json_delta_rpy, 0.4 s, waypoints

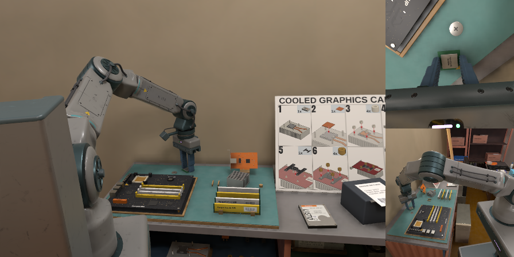R 623 -275 25, 0 0 -100, 87 49 0, 33. Base. Camera -496 -167 547, 94 -11 -31, -14 -99 -6

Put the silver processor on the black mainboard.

{"arm": {"position": {"x": 0.4, "y": 0.2, "z": -0.1}, "rotation": {"roll": -0.3, "pitch": 0.4, "yaw": 0.0}, "grip": 0.22}, "base": {"forward": 0.1, "left": 0.0, "turn_left": 0.0}}
